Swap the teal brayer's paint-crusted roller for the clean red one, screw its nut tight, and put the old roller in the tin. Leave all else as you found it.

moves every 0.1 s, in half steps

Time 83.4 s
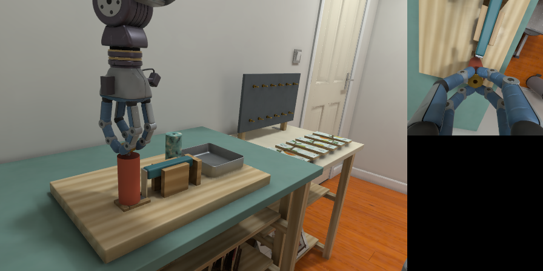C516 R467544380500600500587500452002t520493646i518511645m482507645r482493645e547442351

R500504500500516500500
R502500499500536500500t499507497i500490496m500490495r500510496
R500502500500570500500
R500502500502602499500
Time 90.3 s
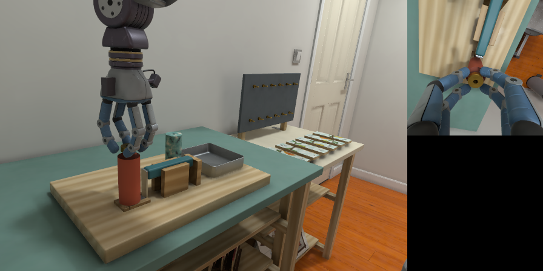C516 R467544380500600500588500452018t518483647i518517647m482517646r482483646e547442351

hold
Rt500502500i500498500m500499500r500501500
R500500500500502500500t500505500i500495500m500495500r500504500
R500500500500504500500t500505500i500495500
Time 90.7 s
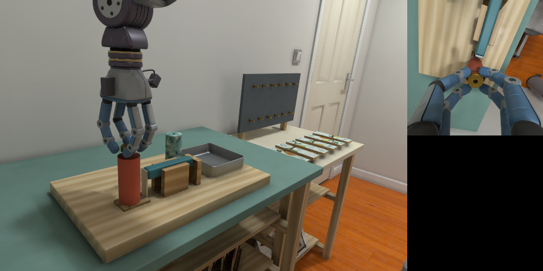C516 R467544380500600500587500451012t518486647i518514647m482514647r482485646e547442351

R500500500500506500500t500505500i500495500m500495500r500504500
R500500500500512500500t500504500i500499500m500496500r500504500
R500500500500526500500t500503499i500496498m500497499r500502499
R500502500500560500500t500506497i500491496m500492496r500506497
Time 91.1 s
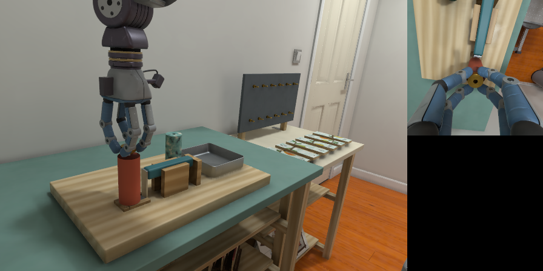C516 R467544380500600500579500438007t518489647i518512646m482511647r482489646e547442351

R500502500500594500500i500490496m500492496r500507497
R500500500500610500500t500506497m500492496
R500498500500614500500t500505498i500493497m500493497
R500498500500616500500i500492497m500492497r500507498
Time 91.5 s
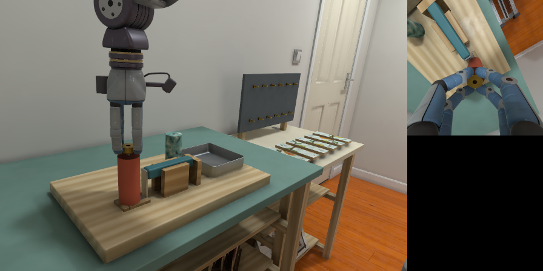C516 R467544380500600500511500401002t519491646i518508645m482509645r482491645e547442351

R498500501500616500500t500507497i500490496m500490496r500509496
R500500500499614498500t500508497
R500498500499614498500i500490496m500490496r500510496
R500498500502614499500t499507497m500490496
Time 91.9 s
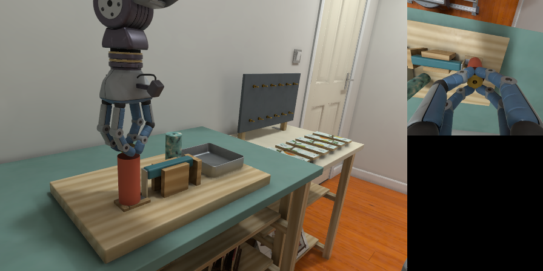C516 R467544380500600500434500425000t519492646i518508645m482508645r482492645e547442351

R500498500502614499500t499507497i500489495m500489496
R500500500500616500500
R500500500500616500500
R500500500500614500500
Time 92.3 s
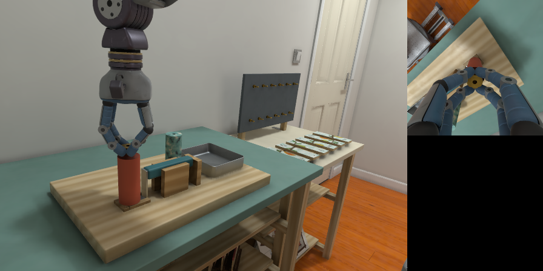C516 R467544380500600500400500499000t519492646i518507645m482507645r482491645e547442351

R500500500500614500500
R500500500500616500500
R500500500500616500500
R500498500500614500500
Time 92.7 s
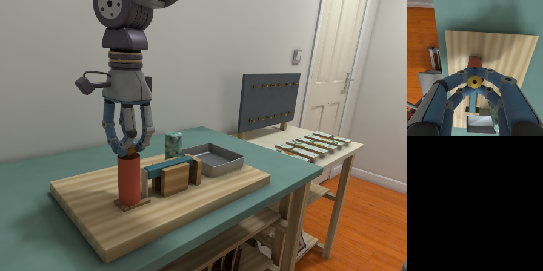C516 R467544380500600500433500574000t519492646i518507645m482507645r482491645e547442351

R499498498500614500500
R499500498500614500500
R500500500500614500500
R500500500500616500500
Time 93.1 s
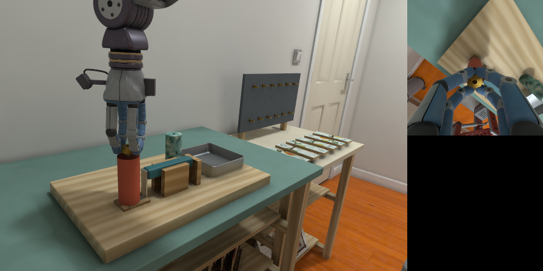C516 R467544380500600500509500600000t519492646i518507645m482508645r482491645e547442351

R500500500500616500500
R500498500500614500500
R500500500502614499500
R498500499502614499500
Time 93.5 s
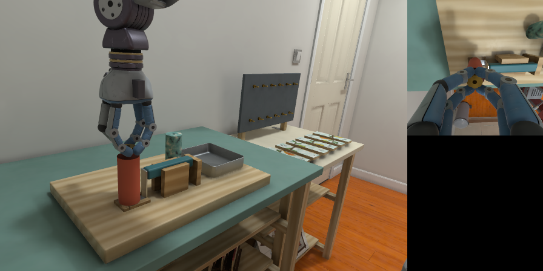C516 R467544380500600500580500560000t519492646i518507645m482508646r482492645e547442351

R498500499500614500500
R500500500500616500500
R500500500500608500500
R500498500500568500500
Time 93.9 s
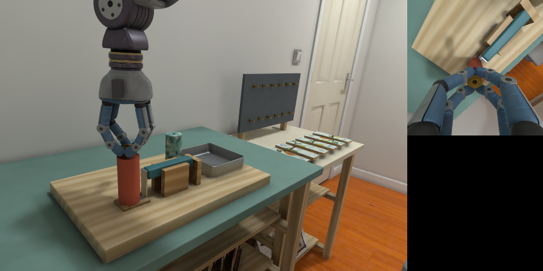C516 R467544380500600500599500486000t519492646i518507645m482508646r482492645e547442351

R500498500500526500500
Rt499505498i500491497m500491496r500508497
Rt499504499i500494498m500493497r500506498
Rt499503499i500495498m500495498r500505498
Rt500501499i500498499m500498499r500502499
R500500500500498500500t500500499i500500499m500500499r500500499
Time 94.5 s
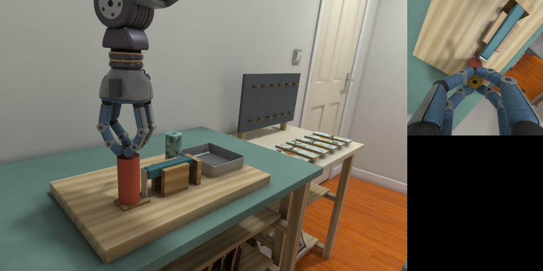C516 R467544380500600500598500481001t519491646i518508646m482508646r482491646e547442351

R500500500500496500500m500500499
R500500500500494500500t500499500i500500499m500501500r500499500
R500500500500488500500i500501500
R500500500500474500500t500497500i500503500m500503500r500497500
